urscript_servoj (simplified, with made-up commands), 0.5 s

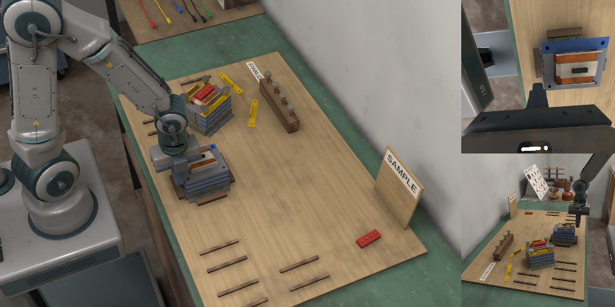R joints -21 7 -30 144 7 30 76, 342 -38 95, 0 0 -100, 100 0 0, 0. Torso joints 457. Base. Camera 143 -849 1138, 25 61 -76, 92 -39 -1
servoj([-0.3703, 0.1147, -0.5269, 2.5134, 0.1150, 0.5304, 1.3216])
rq_move(255)
set_torso([0.457])
set_base([0.000, 0.000, 0.0000])

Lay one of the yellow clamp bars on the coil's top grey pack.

servoj([-0.5131, 0.1440, -0.4205, 2.2764, 0.0929, 0.7370, 1.5576])
rq_move(231)
set_base([0.000, 0.000, 0.0001])
